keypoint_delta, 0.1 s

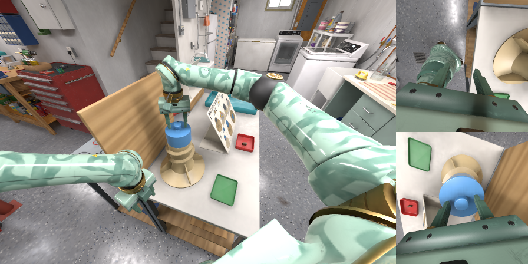R -86 337 436, 0 100 1, -99 0 -16, 55. L -188 494 196, 1 100 1, 50 -1 87, 55. Base. Head -26 41. Camera 1454, 0 65 76, 100 0 0

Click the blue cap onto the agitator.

R500499500501499499502499499 L500500500 B500500500
